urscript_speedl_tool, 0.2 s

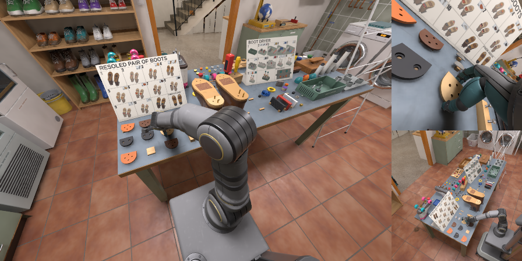R -156 538 452, 0 100 2, -8 -2 100, 54, tips 13 6 105, 17 72 105, 3 72 105. Base. Head -22 50. Camera 553, 0 77 64, 100 0 0

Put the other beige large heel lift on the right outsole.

speedl(in_tool([-0.001, 0.002, -0.014, 0.00, 0.00, 0.00]), a=5)
rq_move(131)
set_thumb([0.000, 0.000, 0.000])
set_index([0.000, 0.000, 0.000])
set_middle([0.000, 0.000, 0.000])
set_base([0.000, 0.000, 0.00])
set_head([0.00, 0.00])
